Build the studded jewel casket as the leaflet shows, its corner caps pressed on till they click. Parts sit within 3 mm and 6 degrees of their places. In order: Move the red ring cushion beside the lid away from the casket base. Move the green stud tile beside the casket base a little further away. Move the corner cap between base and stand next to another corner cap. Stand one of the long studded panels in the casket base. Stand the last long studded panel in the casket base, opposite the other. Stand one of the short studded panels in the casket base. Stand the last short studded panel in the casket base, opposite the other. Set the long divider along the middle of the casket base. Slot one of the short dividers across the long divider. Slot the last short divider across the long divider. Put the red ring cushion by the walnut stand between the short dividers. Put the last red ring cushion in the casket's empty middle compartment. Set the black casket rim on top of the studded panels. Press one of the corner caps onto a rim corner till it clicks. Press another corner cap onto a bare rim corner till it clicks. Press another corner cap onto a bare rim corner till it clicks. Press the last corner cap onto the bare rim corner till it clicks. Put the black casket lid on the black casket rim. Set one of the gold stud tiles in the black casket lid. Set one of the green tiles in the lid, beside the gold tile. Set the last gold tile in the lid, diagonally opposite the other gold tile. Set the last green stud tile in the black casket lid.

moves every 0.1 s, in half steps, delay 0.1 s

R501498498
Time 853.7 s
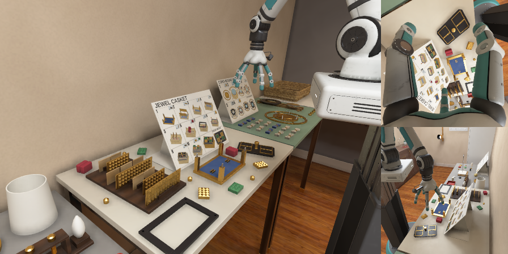C520 R571548526500600500461500408158t500410647i585472647m553573647r447573647l415472647e604417458

B495501500
B483504500
B471508500
B468509500
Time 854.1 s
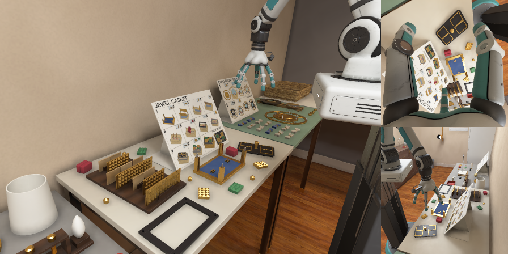C520 R576549522500600500462500408158t500410647i585472647m553573647r447573647l415472647e610417454

B477506500
hold
hold
hold
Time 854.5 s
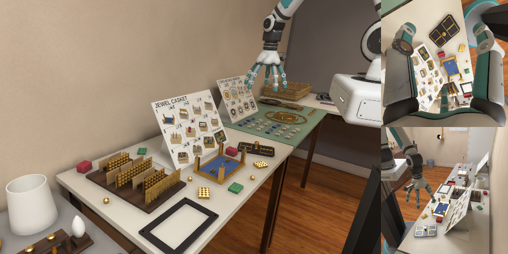C520 R581548518500600500462500408158t500410647i585472647m553573647r447573647l415472647e614417450

hold
hold
hold
hold
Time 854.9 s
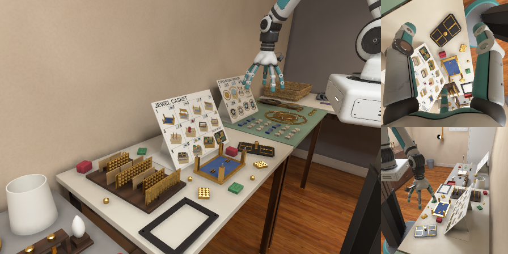C520 R581548518500600500461500408158t500410647i585472647m553573647r447573647l415472647e614417450

hold
hold
R501504498
R503512499e500514500
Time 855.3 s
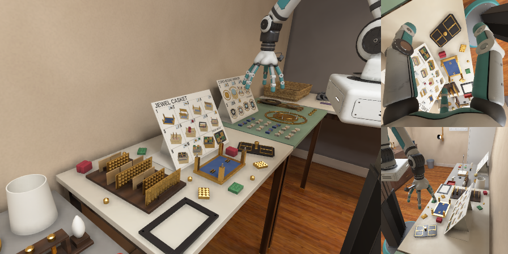C520 R581548518500600500461500408158t500410647i585472647m553573647r447573647l415472647e614417451

R503524499e501528498
R501534498e501538498
R501542498e499542502
R501552498e496546507
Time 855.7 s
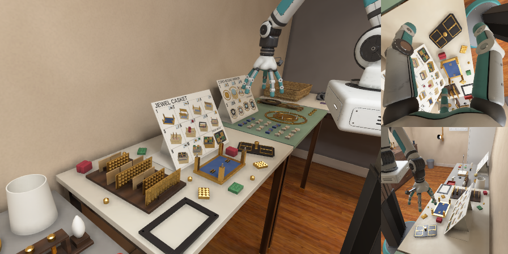C520 R581557518500600500461500408158t500410647i585472647m553573647r447573647l415472647e614424451

R503548499e498544504
R503544499e499542502
R503538499e500540500
R501538498e500540500
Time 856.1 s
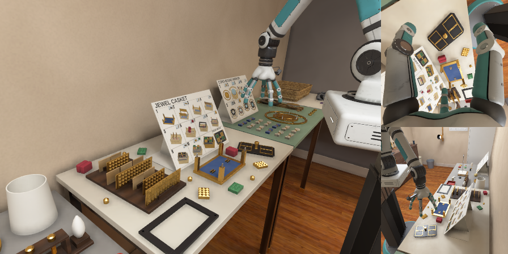C520 R581567518500600500461500408158t500410647i585472647m553573647r447573647l415472647e614434452

R501536498e501540498
R501540498e500542500
R501538498e501542498
R501540498e500542500
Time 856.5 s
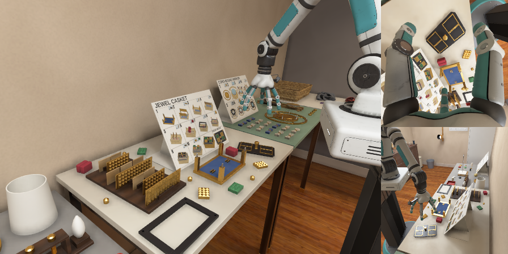C520 R581575518500600500461500408158t500410647i585472647m553573647r447573647l415472647e614443451

R503540499e500542500
R503542499e499542502
R500540500e500542500
R500538500e501542498
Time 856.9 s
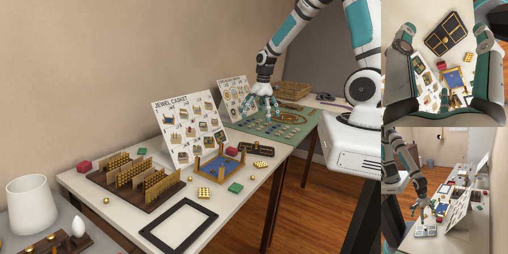C520 R581585518500600500461500408158t500410647i585472647m553573647r447573647l415472647e614451452

R501542498e500544500
R503540499e500542500
R503540499e500542500
R501538498e501542498
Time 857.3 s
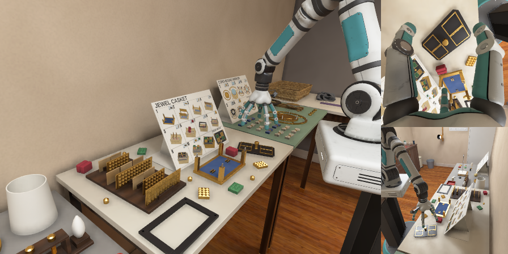C520 R581593518500600500461500408158t500410647i585472647m553573647r447573647l415472647e614461451

R501534498e503540495
R501524498e504534493
R503512499e502520496
hold
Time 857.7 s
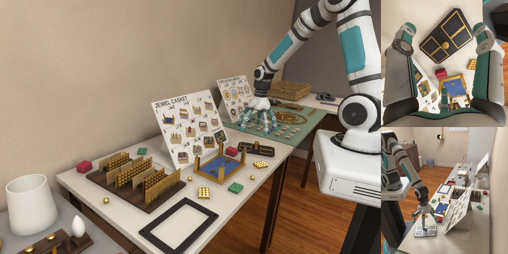C520 R581598518500600500461500408158t500410647i585472647m553573647r447573647l415472647e615467450

hold
R500500500
hold
hold
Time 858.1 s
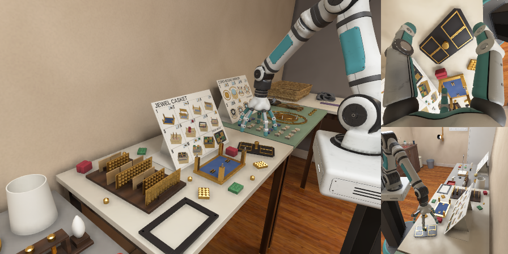C520 R581598518500600500461500408158t500410647i585472647m553573647r447573647l415472647e614467450

R497492496500508500500
R491484495500518500500t500502500i498501500m499499500r501499500l502501500
R480492491500536500500t500505500i495502500m497496500r503496500l505502500
R471506486500554500500t500508500i492502500m495493500r505493500l508503500
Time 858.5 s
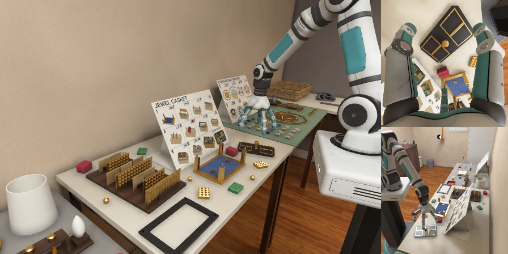C520 R579597517500600500449500414158t500413647i583473647m551571647r449571647l417473647e614467449

R465514485500566500500t500510500i491503500m494492500r506492500l509503500
R462516486500570500500t500509500i491503500m494492500r506492500l509503500
R461516483500570500500t500507500i491503500m494492500r506492500l509503500
R461516483499570502500t500506500i490503500m494492500r506492500l510503500
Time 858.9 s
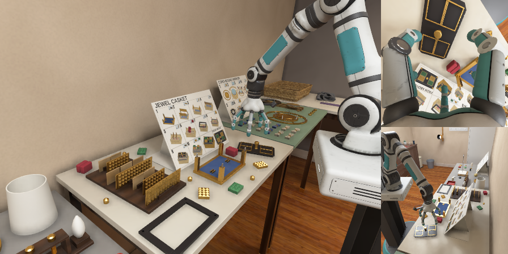C520 R571600514501600500414501450134t500425647i571477647m544561647r456560647l429477647e610468451

R460516485501570503500t500506500i490503500m494491500r506491500l510503500
R462516486502570501500t500506500i490503500m494491500r506491500l510503500
R463516484500570500500t500507500i490504500m494491500r506491500l510503500
R461516483499570502500t500508500i490504500m493491500r507491500l511503500
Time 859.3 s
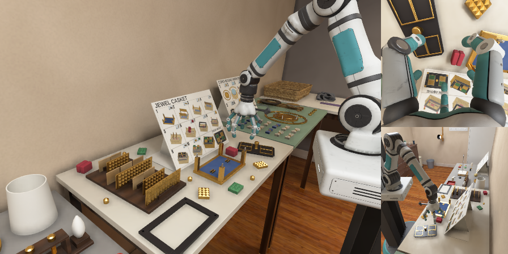C520 R562604511500600500400500499111t500432647i559481647m536550647r464550647l441481647e605470452

R463518484499570502500t500508500i489504500m493491500r507491500l511503500
R463520484500568500500t500508500i489503500m493491500r507491500l511504500
R465530485500566500500t500508500i489503500m493491500r507491500l511504500
R468542487500558500500t500509500i495501500m497496500r503496500l505502500
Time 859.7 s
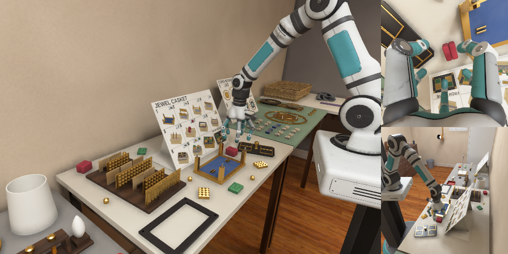C520 R554609508500600500412500548087t500443647i546485647m528539647r472539647l454485647e600473454

R481542492502538501500t500510500i495502500m497496500r503496500l505502500
R493532496501516503500t500510500
R499516497499504502500t500503499i494502499m496495499r504495499l506502499
Rt500510497i484505495m490486495r510486495l516505495
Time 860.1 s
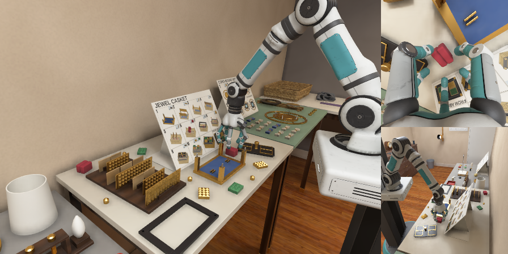C520 R551616507500600500422500563070t500454646i540487646m524534647r476534647l461487646e596477457

R503500499t500503500i500500499m500500499r500500499l500500499
Ri504499501m503504501r497504501l495498501
hold
hold
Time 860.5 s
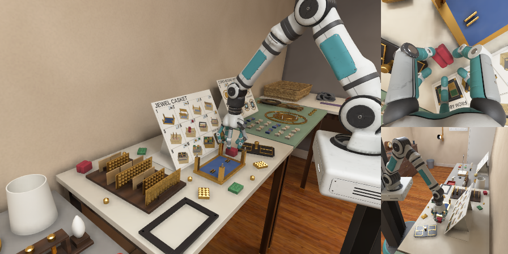C520 R551616507500600500422500563069t500457647i539487646m524534646r476534646l460487646e596477457

hold
R503496499
hold
hold
hold
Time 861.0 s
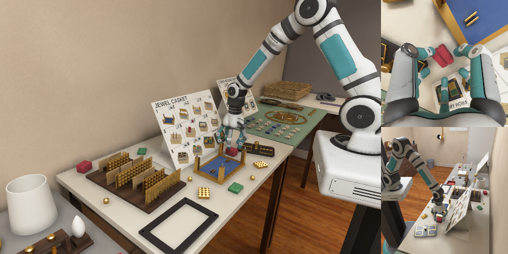C520 R551616507500600500422500563070t500457647i540487647m525535647r475535647l459487647e596477457

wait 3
R505508498
R510520499
R512536500
R510544499502500501500
R508540498
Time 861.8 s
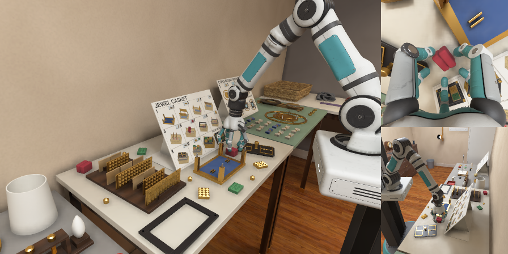C520 R553623507500600500422500563070t500457647i540487647m525535647r475535647l459487647e594480460

R504526500
R503512499
hold
R503502499
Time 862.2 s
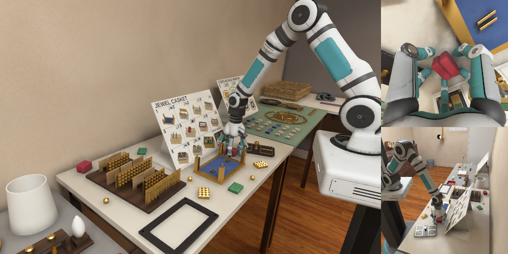C520 R553626506500600501422500563070t500457647i540487647m525535647r475535647l462488645e592481461

Rl495499502
Rt500502500i498500500m499498500r501498500l498500502
Rt500506500i495501500m497496500r503496500l502501501
Rt500509500i492502500m495493500r505493500l505502501
Rt500510500i490503500m494491500r506492500l508503500
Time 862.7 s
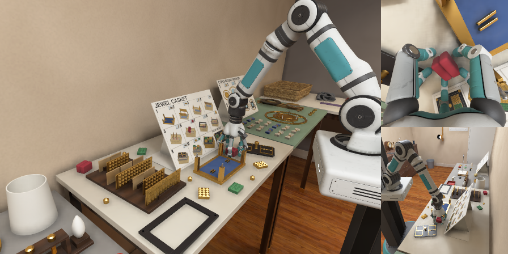C520 R553627507500600501422500563057t500464647i535489647m522530647r478530647l466489647e592481461

Rt500510500i489504500m494491500r507491500l510503500
Rt500503500i489504500m499498500r507490500l511503500
Ri494502500m498497499r501499499
Rt500510496i491503495m493490495r506492495l506502496
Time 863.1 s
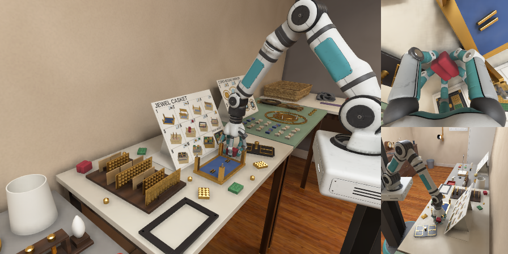C520 R553627507500600500422500563052t500466648i529491648m520528648r481527648l477492647e592481461

Rt500517493i483506490m487482491r512484490l512504492
Rt500521491i477507487m484477487r516478487l517506489
Rt500520491m486478488r516479488l515505491
Rr516480488l514504492
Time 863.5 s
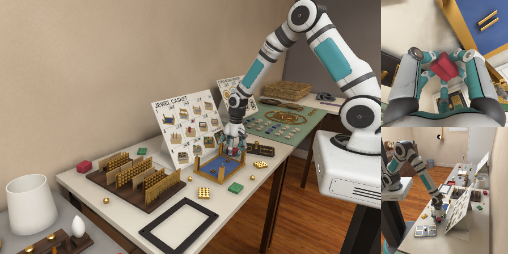C520 R553627507500600500422500563048t500467647i528491646m518527647r481524646l479494644e592481462

Rr516481488
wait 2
R501486498
R502472501500496500500i478507488l513502493
R509456509500480500500
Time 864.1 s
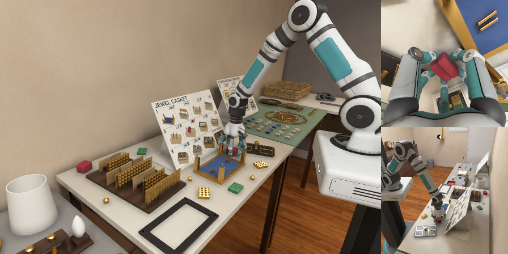C520 R553625507500600500422500562048t500467647i528491646m518527647r481525646l479494644e593480460

R517450519500460500500
R523462529500438500500
R525480534500424500500
R518492533500420500500
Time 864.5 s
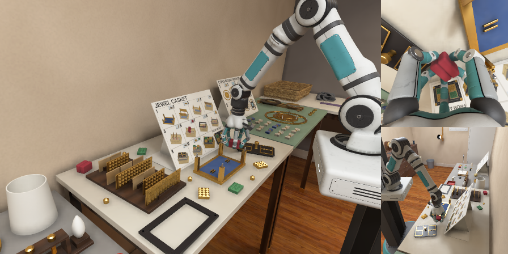C520 R557617511500600500405499532048t500467647i528491646m518527647r481524646l479493644e598477459

R508496527501418498500r517482488l512502494
R495498518501418498500
R479498509500418500500
R466502500500418500500
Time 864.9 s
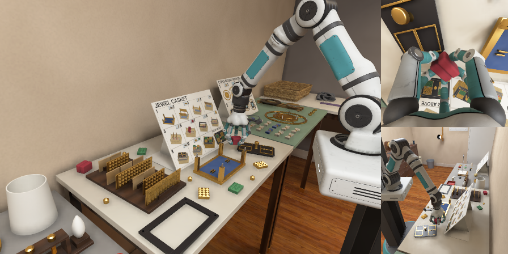C520 R557616517500600500404500472048t500467647i528491646m519526647r481525646l479493644e597479462

R459508496500420500500
R464526494500434500500
R473544495502452501500
R486544497502474501500t500520491i477507488l512501495
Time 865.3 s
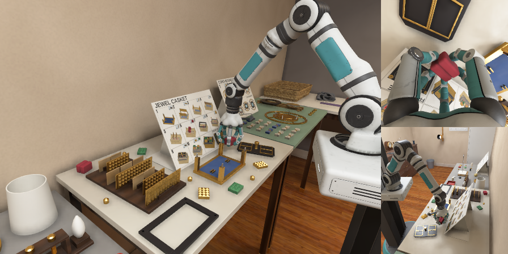C520 R549621516500600500431500427048t500467647i528491646m519526647r481525646l479493644e592483464

R496532500
R503516499
hold
R501498498
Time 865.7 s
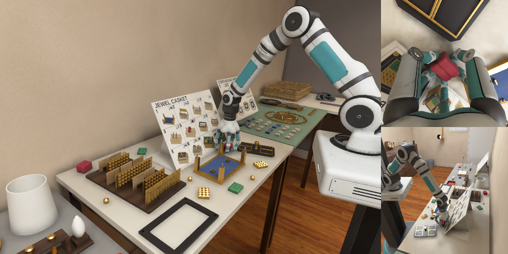C520 R548627516500600500437500422048t500467647i528491646m519526647r481525646l479493644e590486466

hold
hold
Ri477507487m487478488r517482488l511500495
R503498499500498500500t500511496i488504495m493488495r509490495l506500498
Rt500501500i499500500m499500500r500499500l500501500
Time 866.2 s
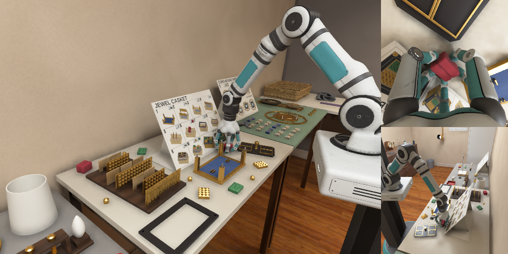C520 R548627516500600500437500422048t500467647i528490646m519526647r481525646l479493645e590486466

Rt500499500i501500500m500501500r500501500l499500500
Rr500501500
Rt500500499i500500499m500500499r500500499l499499499
Rt500499499i500500499m500500499r500500499
Rt500496499i504498499m503503499r497504499l495498500
Rt500492500i510497500m506507500r495508500l487496502
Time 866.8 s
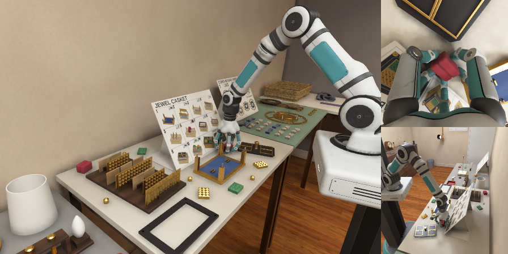C520 R548627516500600500437500422053t500464647i530490646m520529646r480527646l477493644e590486466

Rt500493500i510497500l485495502
Rt500497500m503503501l485495502
Ri502500500l488496501
Rl491497501
